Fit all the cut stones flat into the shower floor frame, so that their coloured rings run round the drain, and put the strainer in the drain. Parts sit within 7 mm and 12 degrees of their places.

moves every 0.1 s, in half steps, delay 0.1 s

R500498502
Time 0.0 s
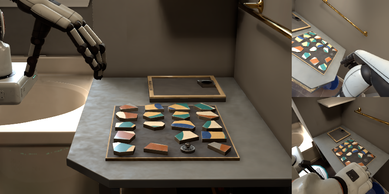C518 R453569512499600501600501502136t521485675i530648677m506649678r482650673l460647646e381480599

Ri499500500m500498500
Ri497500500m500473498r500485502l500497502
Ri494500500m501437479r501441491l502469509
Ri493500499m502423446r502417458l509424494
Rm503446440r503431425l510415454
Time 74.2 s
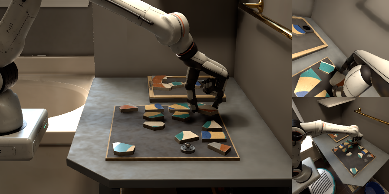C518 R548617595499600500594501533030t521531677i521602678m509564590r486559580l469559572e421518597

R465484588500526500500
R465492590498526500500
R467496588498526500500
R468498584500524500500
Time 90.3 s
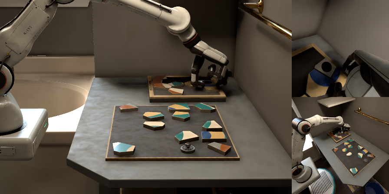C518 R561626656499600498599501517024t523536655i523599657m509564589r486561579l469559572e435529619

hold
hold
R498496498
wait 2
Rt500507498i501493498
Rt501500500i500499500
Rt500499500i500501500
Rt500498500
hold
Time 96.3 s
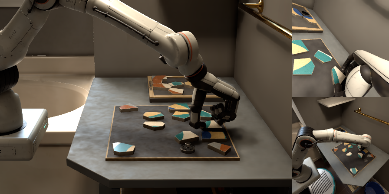C518 R550628566499600500589501545024t523533656i524597656m509561601r486557590l470556581e433529582

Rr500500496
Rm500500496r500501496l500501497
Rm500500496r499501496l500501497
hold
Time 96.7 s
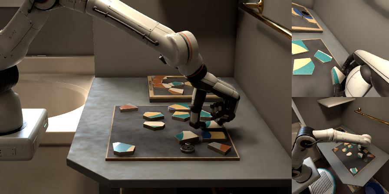C518 R550628566499600501589501545025t523533656i524597657m509561595r487557585l470557577e433529582

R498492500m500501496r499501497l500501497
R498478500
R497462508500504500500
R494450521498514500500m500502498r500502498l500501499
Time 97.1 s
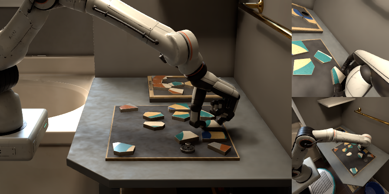C518 R550625566499600501589501545025t523533656i524597657m509562591r486558581l469559573e431527583

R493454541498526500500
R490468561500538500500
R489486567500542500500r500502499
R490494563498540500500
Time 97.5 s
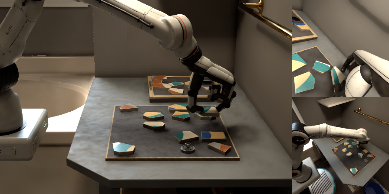C518 R549618576499600501597501524026t523533656i524597657m509564589r486560580l469560573e423520591

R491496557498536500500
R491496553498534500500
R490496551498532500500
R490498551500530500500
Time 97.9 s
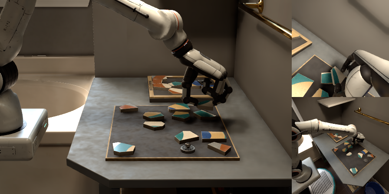C518 R547618588499600500600501496026t523533656i524597657m509564589r486561579l469560573e417516598

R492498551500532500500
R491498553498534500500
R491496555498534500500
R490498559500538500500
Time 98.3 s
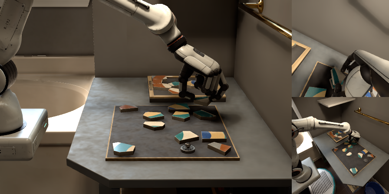C518 R545617599500600500596501471026t523533656i524597657m509564589r486561579l469560573e415515604

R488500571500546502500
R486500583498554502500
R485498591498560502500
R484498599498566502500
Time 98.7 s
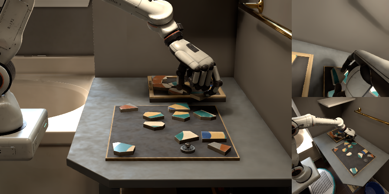C518 R543617615500600500579500439026t523533656i524597657m509564589r486561579l469560573e419517612

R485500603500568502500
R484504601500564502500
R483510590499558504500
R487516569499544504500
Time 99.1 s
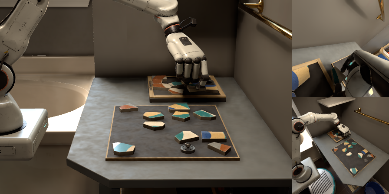C518 R540617636502600499541499409026t523533656i524597657m509564589r486561579l469560573e431527626

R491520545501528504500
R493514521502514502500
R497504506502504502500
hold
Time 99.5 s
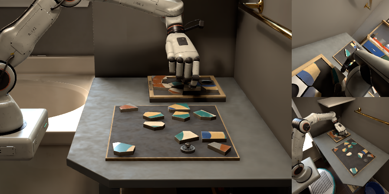C518 R539620644501600498523498403026t523533656i524597657m509564589r486561579l469560573e435533631

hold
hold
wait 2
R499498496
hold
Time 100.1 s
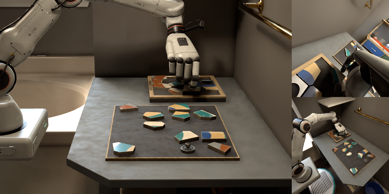C518 R539620644500600499523499403026t523533656i524597657m509564589r486561579l469560573e436533631

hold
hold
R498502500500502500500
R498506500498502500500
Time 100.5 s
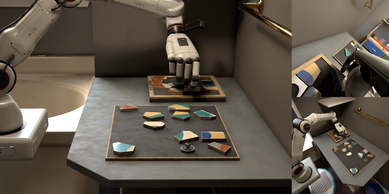C518 R539621644500600499523499403026t523533656i524597657m509564589r486561579l469560573e436533631

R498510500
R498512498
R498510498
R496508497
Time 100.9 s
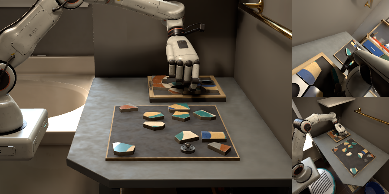C518 R539624644500600498522498403026t523533656i524597657m509564589r486561579l469560573e437534631

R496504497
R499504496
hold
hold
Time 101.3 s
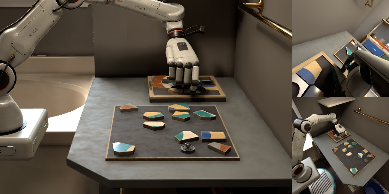C518 R539625644500600498522498403026t523533656i524597657m509564589r486561579l469560573e437534631

hold
Rt501510496i502488495
Rt500504499i500496499
Rt500499500i500501500
Ri500502500
Rt500497500i500503500
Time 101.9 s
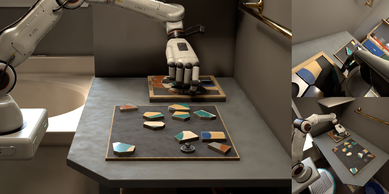C518 R539625644500600498522498403026t523533656i524598657m509564589r486561579l469560573e437534631

Rt499497501i499504500m500499505r500498503l501498503
Rt500499500m500499508r500498505l500498503
Ri500501500m500499508r500495507l501497508
Rm500500508r500498508l500499505
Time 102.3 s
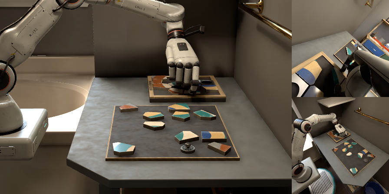C518 R539625644500600498522498403030t523531656i523602657m509563595r486559583l469558575e437534631

Rm500499508l501499503
Rr500501505l501500502
Rr500500503l501500502
Rm500500501r500500503l500500502
